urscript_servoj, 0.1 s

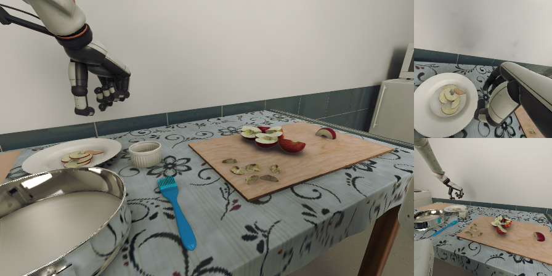R joints 13 46 73 -60 56 84, 782 -276 146, 15 1 -99, 14 -99 2, 15, tips 24 41 155, 24 92 157, 9 62 105, -14 57 94, -30 55 84. Torso joints 503. Camera 338 154 273, 29 -89 -35, -95 -30 -2
servoj([0.2270, 0.7944, 1.2800, -1.0541, 0.9765, 1.4747])
rq_move(228)
set_thumb([0.024, 0.041, 0.155])
set_index([0.024, 0.092, 0.157])
set_middle([0.009, 0.062, 0.105])
set_ring([-0.014, 0.057, 0.094])
set_little([-0.030, 0.055, 0.084])
set_torso([0.503])

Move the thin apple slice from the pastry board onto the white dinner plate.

halt
